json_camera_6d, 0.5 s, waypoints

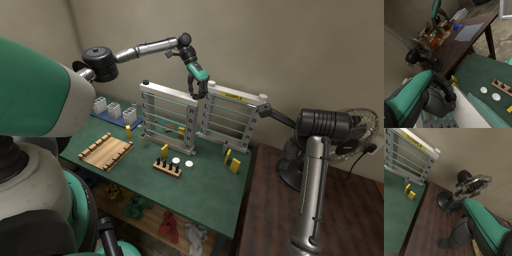R 264 96 507, -8 79 61, 64 -43 64, 66, tips 15 6 125, 23 87 126, 6 87 126, -10 40 66, -21 39 60. L 17 -146 803, -9 78 62, -77 -45 46, 23, tips 15 -26 124, 24 -63 126, 7 -66 126, -10 -43 56, -22 -42 51. Base. Camera 721, 10 -78 -62
{"right": {"position": [0.264, 0.096, 0.507], "rotation": [-0.766, -0.437, 0.471, 0.638, -0.429, 0.640], "gripper": 0.066, "thumb": [0.015, 0.006, 0.125], "index": [0.023, 0.087, 0.126], "middle": [0.006, 0.087, 0.126], "ring": [-0.010, 0.040, 0.066], "little": [-0.021, 0.039, 0.060]}, "left": {"position": [0.017, -0.146, 0.803], "rotation": [-0.637, 0.429, -0.640, -0.765, -0.452, 0.459], "gripper": 0.023, "thumb": [0.015, -0.026, 0.124], "index": [0.024, -0.063, 0.126], "middle": [0.007, -0.066, 0.126], "ring": [-0.010, -0.043, 0.056], "little": [-0.022, -0.042, 0.051]}, "base": [0.000, 0.000, 0.000]}

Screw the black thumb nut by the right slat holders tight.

{"right": {"position": [0.263, 0.095, 0.506], "rotation": [-0.766, -0.436, 0.472, 0.638, -0.429, 0.639], "gripper": 0.065, "thumb": [0.015, 0.007, 0.125], "index": [0.024, 0.087, 0.126], "middle": [0.006, 0.087, 0.126], "ring": [-0.010, 0.040, 0.065], "little": [-0.021, 0.039, 0.060]}, "left": {"position": [0.015, -0.146, 0.802], "rotation": [0.159, 0.618, -0.769, -0.983, 0.026, -0.183], "gripper": 0.033, "thumb": [0.015, -0.022, 0.124], "index": [0.024, -0.072, 0.125], "middle": [0.007, -0.072, 0.125], "ring": [-0.010, -0.041, 0.058], "little": [-0.022, -0.041, 0.053]}, "base": [0.000, 0.000, 0.000]}
